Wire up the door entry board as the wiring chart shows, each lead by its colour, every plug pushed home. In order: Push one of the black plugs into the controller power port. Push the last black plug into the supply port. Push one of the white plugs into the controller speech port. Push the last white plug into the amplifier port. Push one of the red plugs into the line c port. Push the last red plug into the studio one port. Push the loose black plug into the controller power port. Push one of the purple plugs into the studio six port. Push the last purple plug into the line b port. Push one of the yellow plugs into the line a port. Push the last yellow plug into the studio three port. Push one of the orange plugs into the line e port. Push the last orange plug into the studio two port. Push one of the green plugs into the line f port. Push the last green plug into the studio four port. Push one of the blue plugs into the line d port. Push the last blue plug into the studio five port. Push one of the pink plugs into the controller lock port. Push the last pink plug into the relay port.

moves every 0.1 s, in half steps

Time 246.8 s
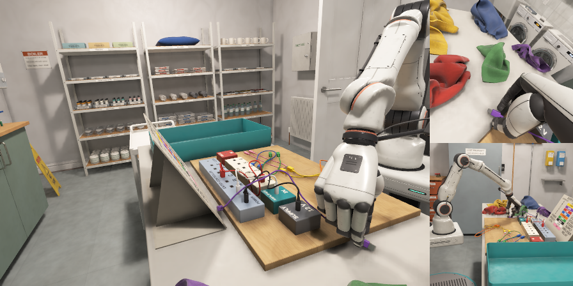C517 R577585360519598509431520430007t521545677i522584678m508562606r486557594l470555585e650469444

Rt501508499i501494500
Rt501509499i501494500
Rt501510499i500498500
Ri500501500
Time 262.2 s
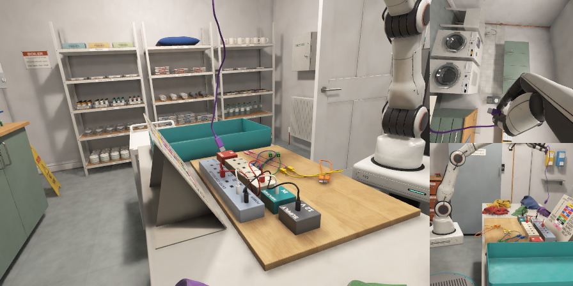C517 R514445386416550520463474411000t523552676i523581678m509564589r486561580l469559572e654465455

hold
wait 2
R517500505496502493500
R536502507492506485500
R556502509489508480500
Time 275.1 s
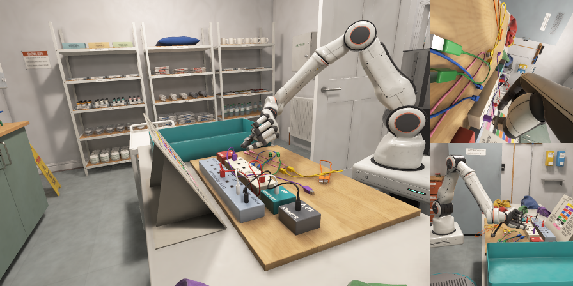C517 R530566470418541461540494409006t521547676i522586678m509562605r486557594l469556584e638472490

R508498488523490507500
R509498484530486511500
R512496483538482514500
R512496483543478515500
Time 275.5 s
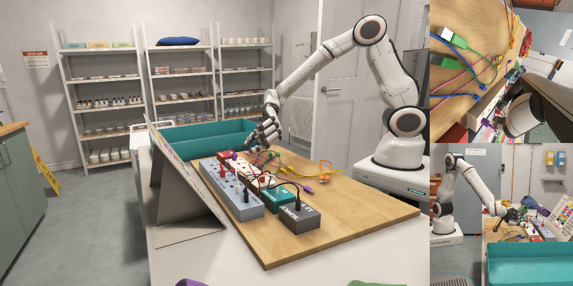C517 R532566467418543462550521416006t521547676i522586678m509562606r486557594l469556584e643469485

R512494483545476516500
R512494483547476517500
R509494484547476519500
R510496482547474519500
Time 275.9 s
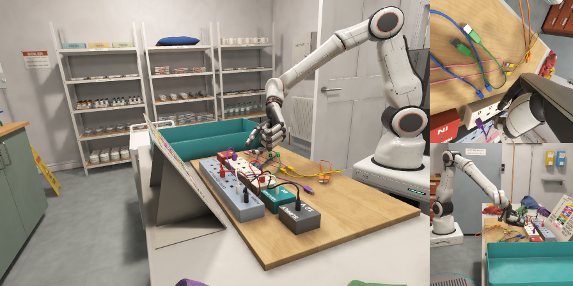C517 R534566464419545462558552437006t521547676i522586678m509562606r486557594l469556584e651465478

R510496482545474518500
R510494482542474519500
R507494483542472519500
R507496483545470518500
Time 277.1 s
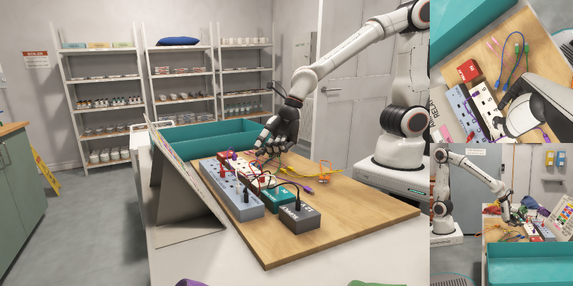C517 R538565452427548451524585547006t521547676i522586678m509562606r486557594l469556584e671461470

R502498480535464521500
R502498480533464521500
R502498480533464523500
R502498480533462523500
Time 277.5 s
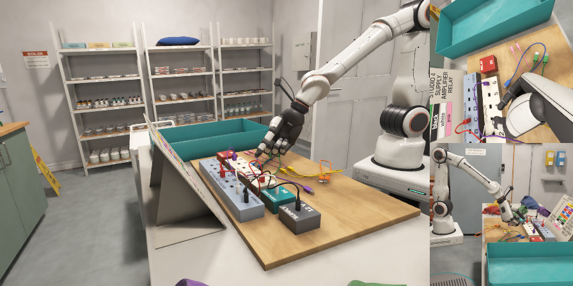C517 R538565446435550443488568573006t521547676i522586678m509562606r486557594l469556584e675461470

R502498480531462522500
R502498480529462521500
R504500480527462521500
R506498481526462518500
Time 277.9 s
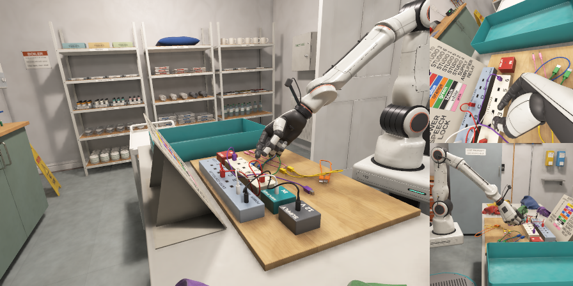C517 R539565442444554437459548578006t521547676i522586678m509562606r486557594l469556584e676461470

R506498481524462518500
R508498480524460518500
R511498478524458518500
R513496479522456517500
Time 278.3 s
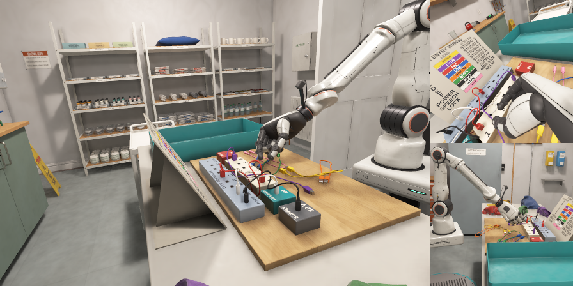C517 R541565436460561432428524565006t521547676i522586678m509562606r486557594l469556584e676461470

R517496478521454515500
R524498476521452515500
R533498475521450515500
R541498477517448514500
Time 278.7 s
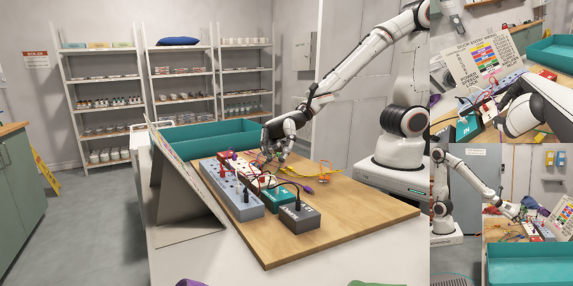C517 R548565430478569431407506535006t521547676i522586678m509562606r486557594l469556584e676461470

R547498477515446511500
R556500480516444509500
R560502481514446509500
R557510484509452505500
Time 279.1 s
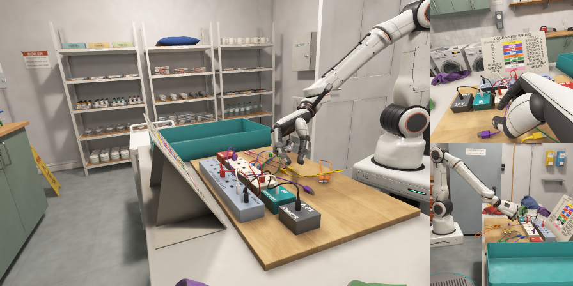C517 R562566425501577436400497495006t521547676i522586678m509562606r486557594l469556584e677461470

R553520485507460504500
R537528488504472501500
R524532491502482501500
R512530493500490500500
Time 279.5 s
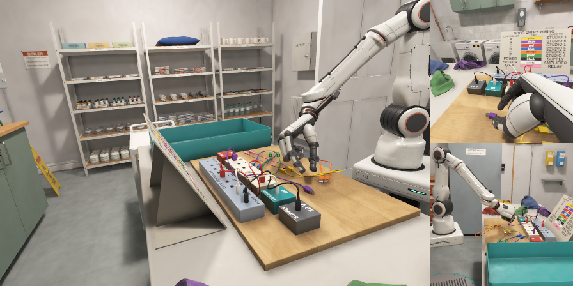C517 R570572423511579440403496477006t521547676i522586678m509562606r486557594l469556584e673461470

R506524495
R502514499
hold
R500500500
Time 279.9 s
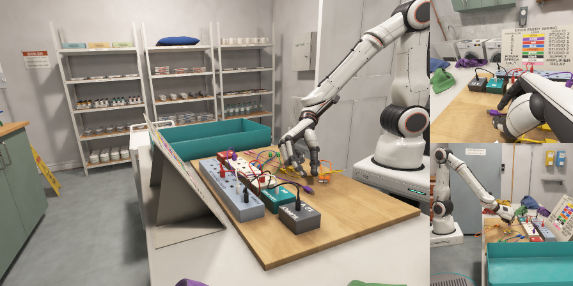C517 R570576422512579440403496475006t521547676i522586678m509562606r486557594l469556584e670461471

hold
hold
R500498500
hold
R498498501
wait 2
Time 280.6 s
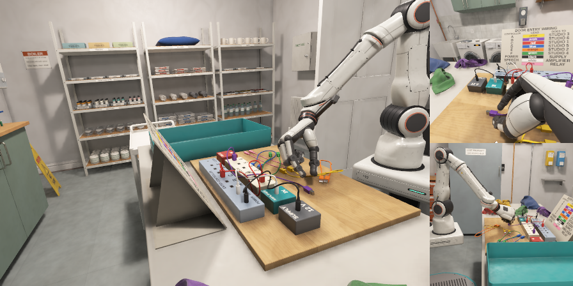C517 R570575422512579440403496476006t521547676i522586678m509562606r486557594l469556584e670461471

hold
R497506489
R492514479
R489522474500498500500
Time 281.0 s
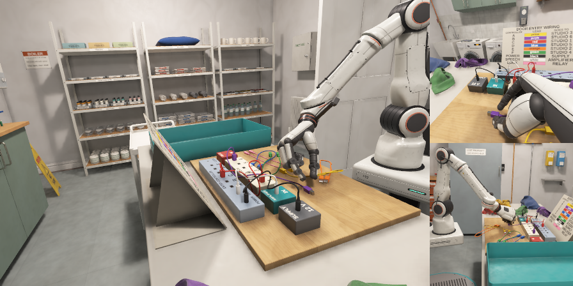C517 R569578419512579440403496475006t521547676i522586678m509562606r486557594l469556584e668461470

R489524474
R491524483
R496524493
R500520500
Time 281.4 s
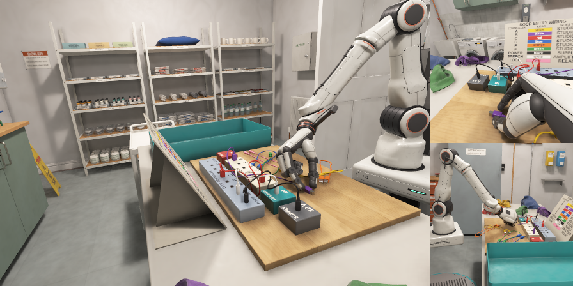C517 R567583416513579440403496474006t521547676i522586678m509562606r486557594l469556584e661462470

R502514501
hold
hold
R501504498t499504500i500495500
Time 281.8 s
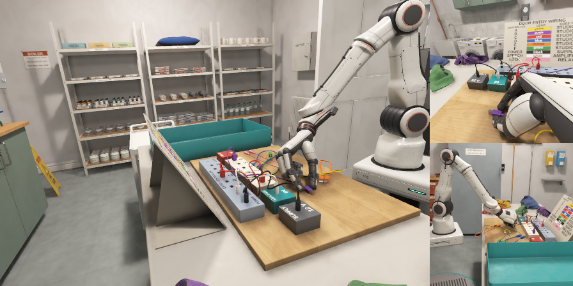C517 R567584416513579440403496474005t522547676i522586678m509562606r486557594l469556584e660462470

hold
Rt499504500i501494500
Rt499505500i500499500
Rt499507498i501493498m500500499r500500499l501500499
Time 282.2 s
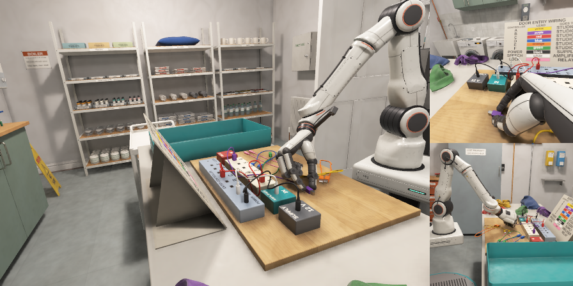C517 R567584417513579440403496474002t523548677i522582679m509562606r486557594l469556584e660462470

Rt500514495i502487495m500499495r500500496l501501496
Rt500520493i503481493
Rt501520493i503483494m500500495r500500496l501501496
R501498498m500500495r500500496l501501497
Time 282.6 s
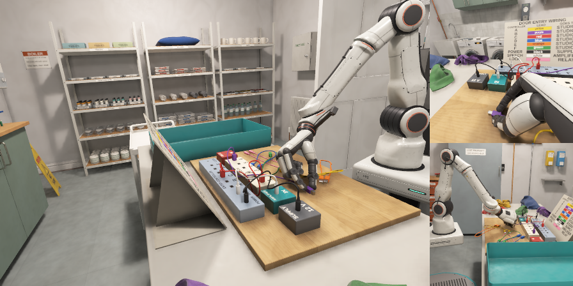C517 R567584416513579440403497474000t523549676i523580678m509562600r486557589l470557580e660462470

R501490498r500500496l500501497
R501478498t500516495i502486495m500500496r500501496l500501497
R500468500t500510497i501491497m500500496r499501496l500501497
R499468502t501509498i501492498m500500496r499501496l500501497
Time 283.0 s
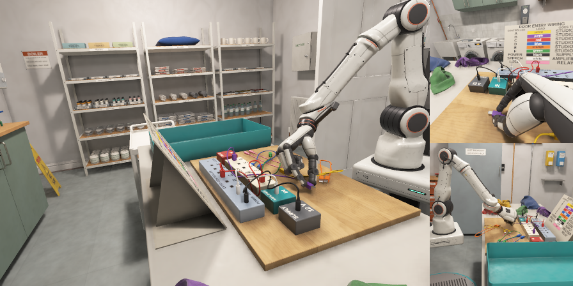C517 R567579416512579440403496475000t522550676i523581678m509562595r486558584l470558575e663462470

R501476502t501511497i501490497m500500496r500501496l500501497
R502484501t501513496i502487495m500501496r500501497l500501497
Rt501508498i501492497r500502498
Rm500501497r499502498
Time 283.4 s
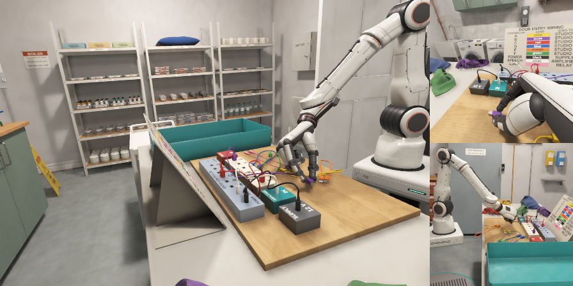C517 R567577416512579440403496475001t522549676i523581678m509563590r486560580l469560572e666461470

R500500500
hold
R498492499502500501500
R492480500505500506500
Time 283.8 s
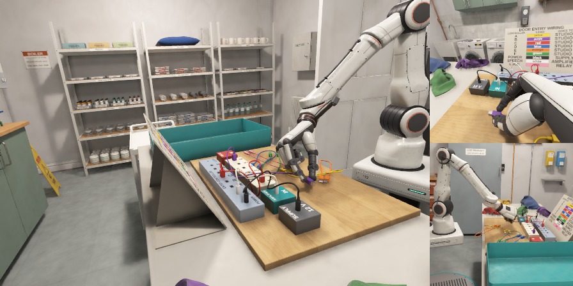C517 R567576416512579440403496475001t522549677i523581678m509564589r485560579l469560572e667461470

R482466499510502514500t501510497r500501500
R470456495516502522500t501509498
R456454493525502529500t502510497
R444454493531504535500t502509498
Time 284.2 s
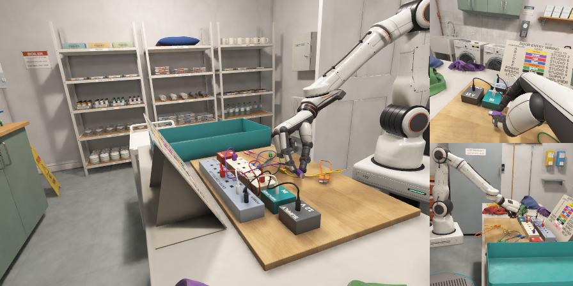C517 R558567416496588453405482474001t522550677i523581678m509564589r486561580l469560572e674461470

R438454491536506538500t502511497i502490497
R438458491539506537500t501512496i502488496
R439462494541508531500t501515495i502486495
R441468494544508526500t501517494i502484494
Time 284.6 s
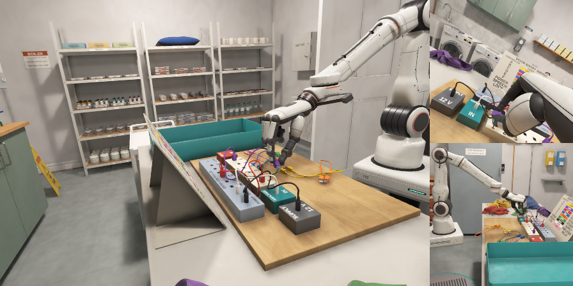C517 R543559416472594482410468471001t523550676i523581678m509564589r486561580l469560572e675461470

R441472494543508524500t501518494i503482493
R444474493542510519500
R445478494541510515500
R445486494543508511500
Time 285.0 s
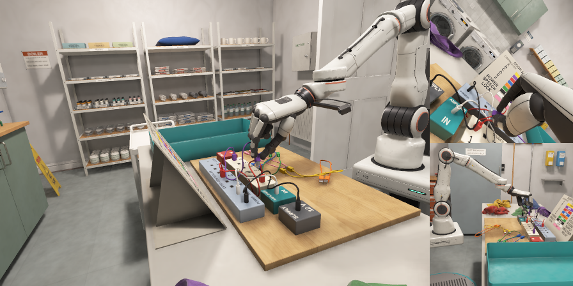C517 R531555416461592510412467467000t523550676i523581678m509564589r486561580l469560572e667461466

R442492493546508508500
R444498493549510505500
R446504492547510504500
R448508492545510503500
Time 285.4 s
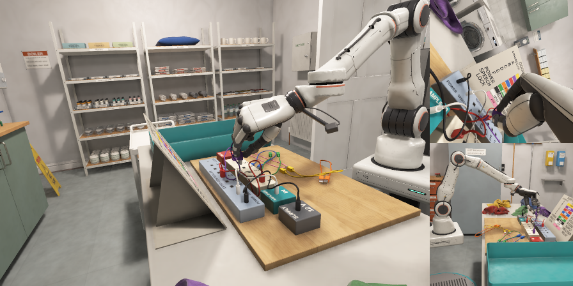C517 R517554416462579547410478463000t523550676i523581678m509564589r486561580l469560572e652466455

R450512493544510501500
R458518495540508500500
R466526496534506500500
R475532499523504501500
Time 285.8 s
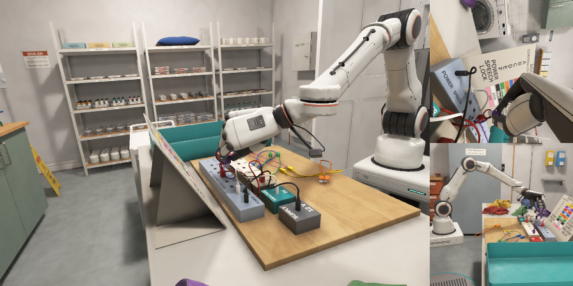C517 R509558416466564569407490464000t523550676i523581678m509564589r486561580l469560572e638474443

R486536498515502500500
R494536500510502501500i503483494
R498530501t501516495i502485495
R499524502t501510497i501491497r500501499
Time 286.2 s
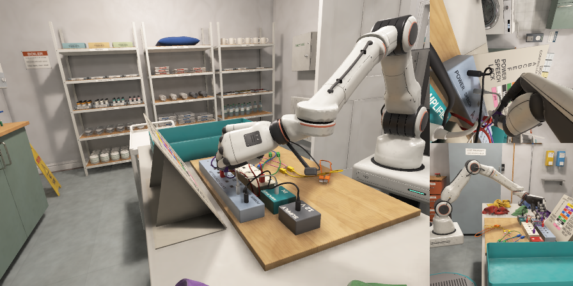C517 R507565416467560573407492465001t523550676i523581678m509564589r486561580l469560572e633479438

R501516502t501507498i501492498
hold
hold
hold
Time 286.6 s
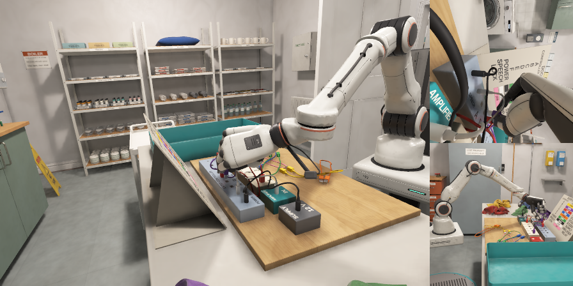C517 R507567416467560573407492465001t523550676i522582679m509564588r486562579l469560572e633480438

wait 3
R501498502
hold
hold
R503502503501494498500
R508504502501488498500
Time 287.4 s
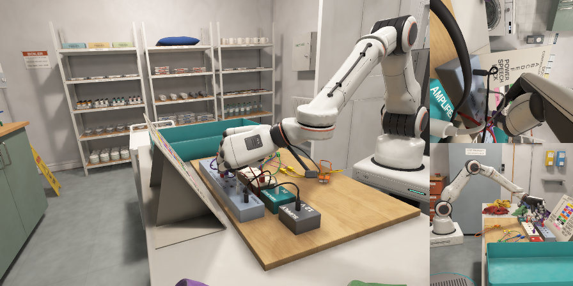C517 R507567416466560573407492463001t523550676i522582679m509564588r486562579l469560572e633479439

R508506502501484498500t500508498i502490497
R506506500501486498500i501491497
R504508501501492498500i501490497
R502508501i501492497
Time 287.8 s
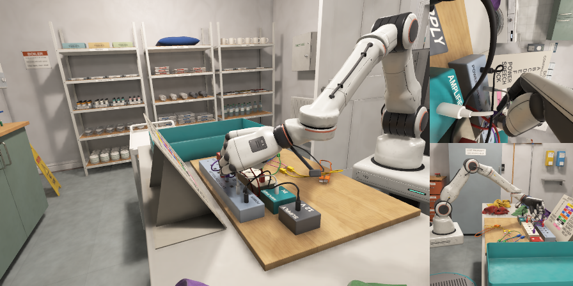C517 R508569416460559570411494454001t523550676i523581678m509564588r486562579l469560572e635477441

R501506502
R501506502t499509498i501491497
R502506501
R502508501t500510497i502490497
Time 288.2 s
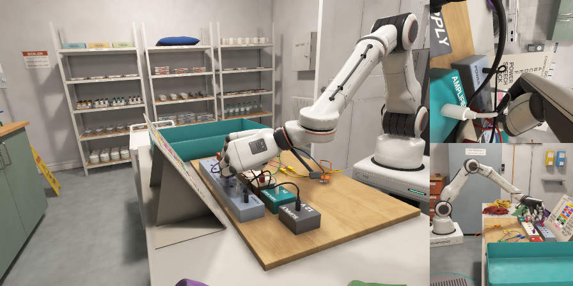C517 R508570416460560570411494454001t521550677i523581678m509564588r486562579l469560572e635477441

R501508502t501512496i502488496
Rt502513496i502486496
Rt503515496i503484495
Rt503516495i503482494
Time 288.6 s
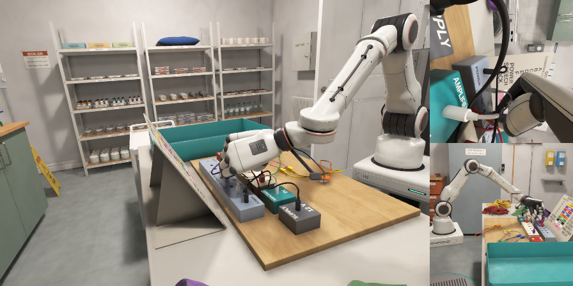C517 R508570416460559570411494454000t520551676i523581678m509564588r486562579l469560572e634478440

R500506506498500499500t503519494i503480493
R501506509494500500500
R501506509491500501500
R501508511489500501500
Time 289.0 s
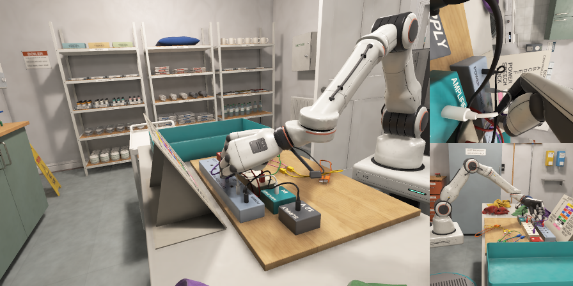C517 R508571416459562567412490454000t519551676i523581678m509564588r486562579l469560572e635477441

R503510511490500499500
R503512511
R501514511498502499500
hold
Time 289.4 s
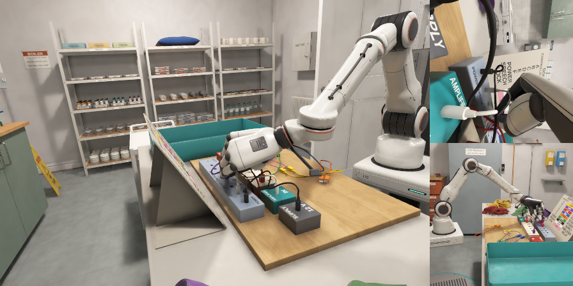C517 R508571416459564564412488455000t517552676i522581679m509564588r486562579l469560572e636476442

hold
R501504509
R501496509
R500488508
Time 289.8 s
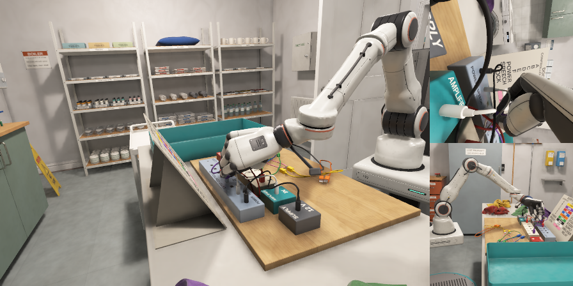C517 R508570417459565564411489455000t519551676i523581678m509564588r486562579l469560572e636476443

R500482506
R501484502t504516495i503483494
Rt503510497i502488496m500501500
Rt503508498i501490497
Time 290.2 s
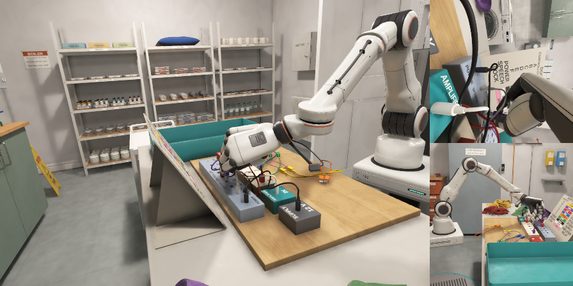C517 R508568417459565564411489455001t519550676i523581678m509564588r486562579l469560572e637475444

Ri501490497
hold
hold
R499498502496508499500
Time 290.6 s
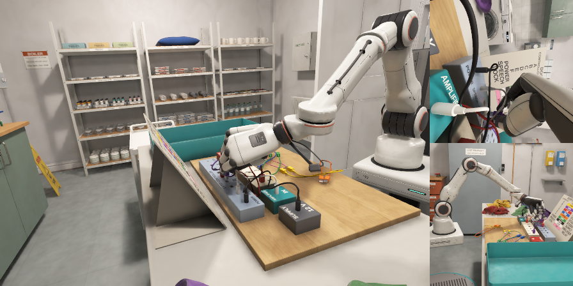C517 R508568417460565565411489456001t519550677i523581679m509564588r486562579l469560572e637475443

R498498501494516498500
R496496499494518498500
R496496499494520500500
R496496501494520500500
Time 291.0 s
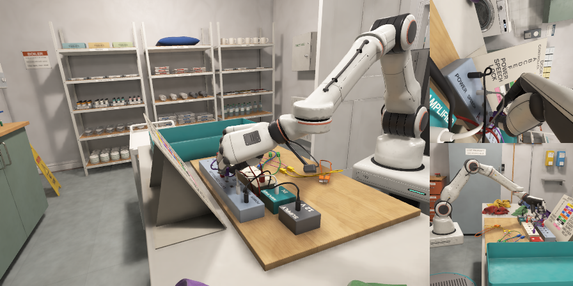C517 R508568417469568566406488468001t519550677i523581678m509564588r486562579l469560572e634478441

R496496501496516499500
R499496502498510499500m500500501
hold
hold
hold
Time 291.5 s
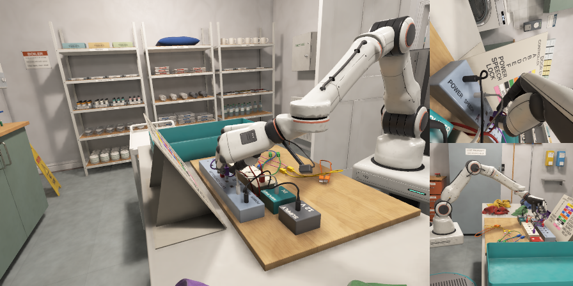C517 R507568417475570567404488476001t519550677i523581678m509564589r486562579l469560572e632480439

R499500502
R499502502501500498500
R499502502
R499502502501500498500
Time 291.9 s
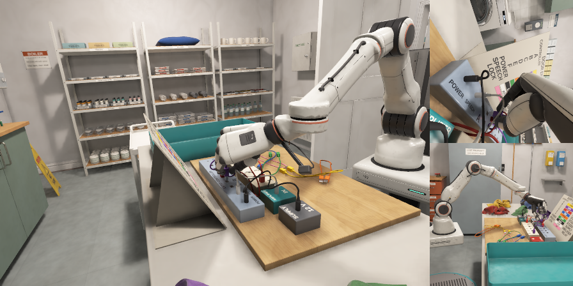C517 R507568417476570567403489476001t519550677i523581678m509564589r486562579l469560572e631480439

R500504500
R500506500
R502506501
R501506502
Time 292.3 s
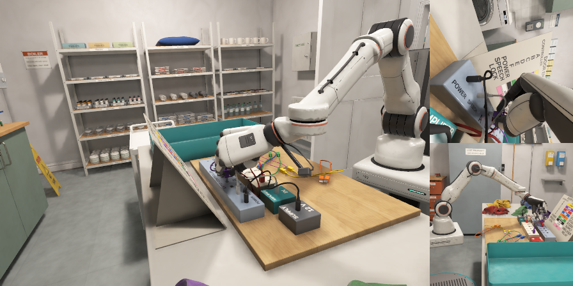C517 R507570417476570567403490476001t519550676i523581678m509564589r486562579l469560572e631481438

R501508502
R501512502t503512497i502489496
Rt503513496i502487495
Rt504515496i503485495
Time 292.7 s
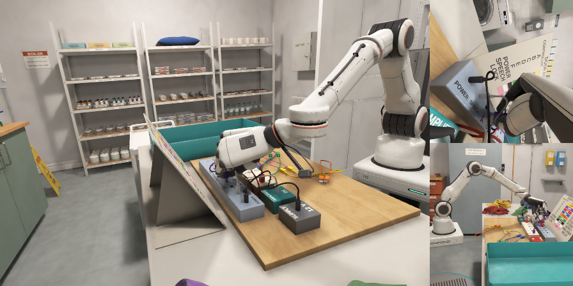C517 R507571416475570567404489476001t518550676i523580678m509564589r486562579l469560572e631481438

Rt504517495i503483494
Rt505519495i503482494
Rt505519494i503481493
R503502505
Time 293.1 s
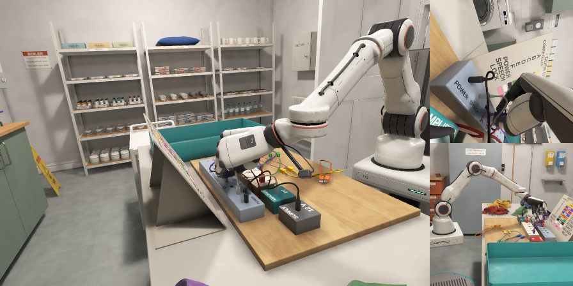C517 R507571416475570567404489476000t518551676i523580678m509564589r486562579l469560572e631481438

R503500505t505519494
R501498504
R501496504
R502496501499504502500t504517495i502484494
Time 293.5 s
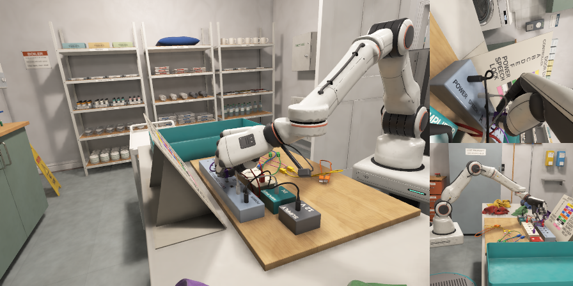C517 R507570417476570567403489477000t518551676i524580678m509564589r486562579l469560572e631481438

R502498499499508504500t504511497i501489497m500500499
R503498497499510504500t504509498i501491498
R503498497499510502500i501491497
R503498497499506502500t501504499i500496499
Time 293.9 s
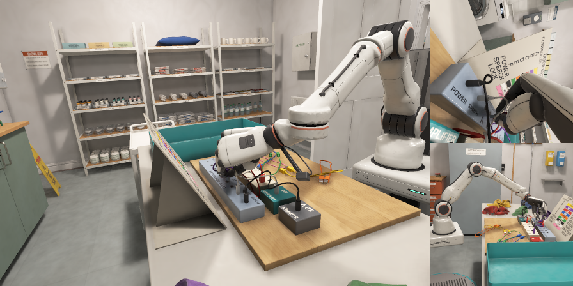C517 R508570416479570568402487483000t521556675i524574677m509564588r486562579l469560572e630483436

Rm500500501
Rt501501501i500500501m499497517r500495515l501496513
Ri500499501
Rt500503501i500498501
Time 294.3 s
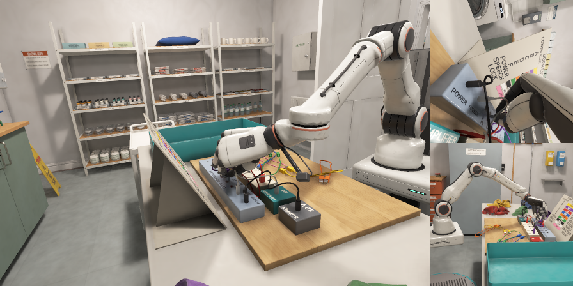C517 R508570416479570568402487484000t521556677i523575678m509561604r486557593l470556584e630483436

Rt500504500i500496499m500501503
Rt501506500i501495499
Rt501507499
R501498502t501498499i500504500
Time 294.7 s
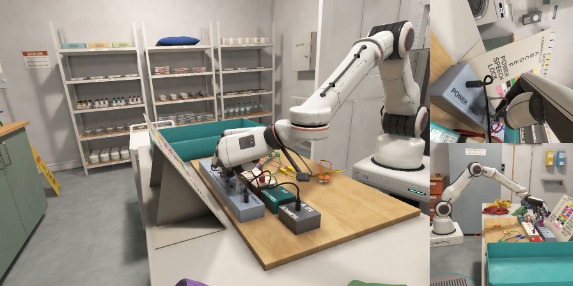C517 R508570416479570568402487484000t521557678i524575679m509562605r486557594l470556585e629483436

R503498503t501491498i498512501
Rt501489498i498511499
R505496506t500491500
R504496507t500497501
